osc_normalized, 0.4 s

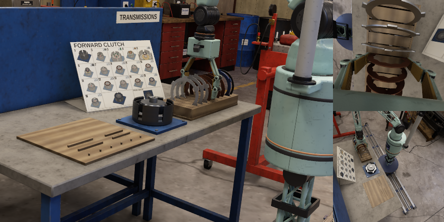R 536 -94 64, -1 0 -100, 100 0 -1, 137. Camera -522 1673 535, 55 -79 -27, -81 -59 8

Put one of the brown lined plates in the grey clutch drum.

[-0.001, 0.000, 0.051, 0.001, -0.011, 0.000, -0.46]
